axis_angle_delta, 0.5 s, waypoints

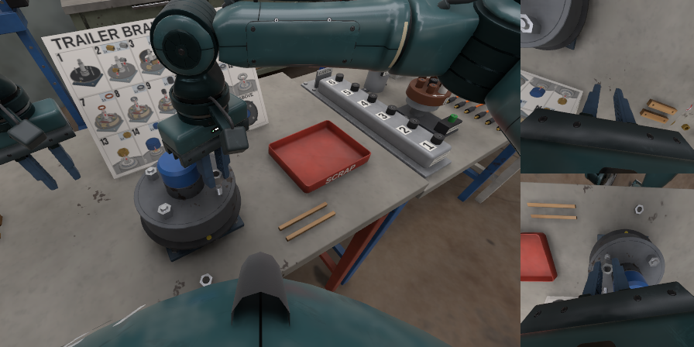R 378 72 144, -1 0 -100, -71 70 0, 18. L 389 338 127, 0 -1 -100, -63 78 0, 25. Base. Camera 108 0 451, 66 0 -75, 0 -100 0

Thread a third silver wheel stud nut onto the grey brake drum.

right position: -0.2 -0.1 -1.1; rotation: -0.34 -0.12 -0.93 0.6; gripper: 1.4
left rotation: 0.63 0.08 -0.77 0.4
base: 0.0 0.0 0.0
